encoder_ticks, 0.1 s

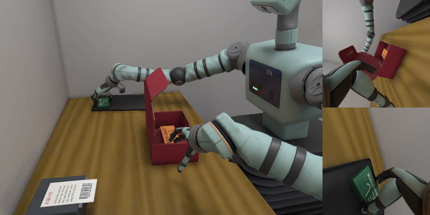R joints 60 39 -9 49 39 -71 9, 708 -455 25, 3 -42 -91, 100 7 0, 69, tips 12 -1 105, 18 80 105, 3 80 105. L joints 37 72 -23 115 126 -59 -52, 477 197 114, 41 -27 -87, 8 96 -27, 81, tips 13 11 103, 18 -89 104, 3 -90 105. Torso joints 214. Base. Camera 620 700 481, -18 -90 -40, -98 19 0
2730,2488,1943,2603,2496,1238,2145,69,12,-1,105,18,80,105,3,80,105,2469,2869,1790,3356,3479,1382,1462,81,13,11,103,18,-89,104,3,-90,105,214,0,0,2048

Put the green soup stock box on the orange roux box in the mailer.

2723,2486,1939,2595,2491,1259,2138,69,12,-1,105,18,80,105,3,80,105,2469,2869,1790,3356,3479,1382,1461,81,13,11,103,18,-89,104,3,-90,105,214,0,0,2048
